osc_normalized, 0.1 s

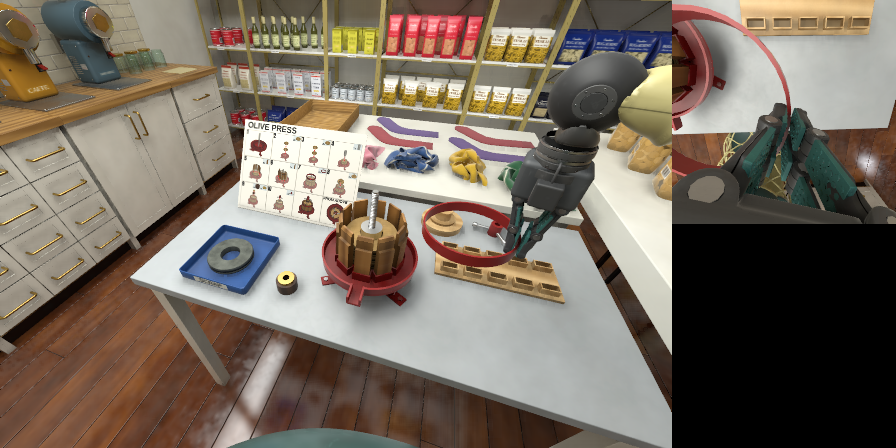R 528 -228 1028, -2 -3 -100, -42 -90 4, 7. Head 11 40. Camera 134 15 1352, 75 14 -64, 19 -98 0

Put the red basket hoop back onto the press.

[0.044, 0.113, 0.082, -0.008, 0.004, 0.000, 1.00, 0.000, 0.000]
